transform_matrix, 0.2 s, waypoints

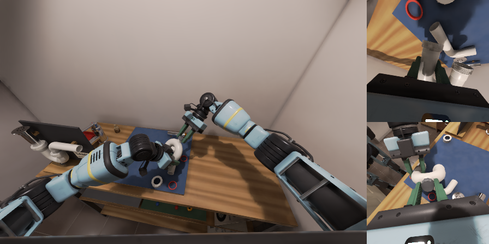R 505 1 1018, -39 60 -70, 81 58 5, 31. L 435 37 946, 30 -49 -82, 85 53 0, 35. Base. Camera 106 -1 1447, 77 -1 -64, -1 -100 0
right matrix: -0.438 0.811 -0.387 0.505 0.548 0.582 0.600 0.001 0.712 0.051 -0.700 1.018; gripper: 0.031
left matrix: -0.431 0.851 0.301 0.435 0.693 0.525 -0.494 0.037 -0.578 -0.005 -0.816 0.946; gripper: 0.035
base: 0.000 0.000 0.000

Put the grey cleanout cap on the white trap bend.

right matrix: -0.096 0.916 -0.390 0.505 0.724 0.333 0.604 0.002 0.683 -0.224 -0.695 1.017; gripper: 0.001
left matrix: -0.431 0.851 0.301 0.436 0.692 0.526 -0.495 0.036 -0.579 -0.005 -0.815 0.947; gripper: 0.025
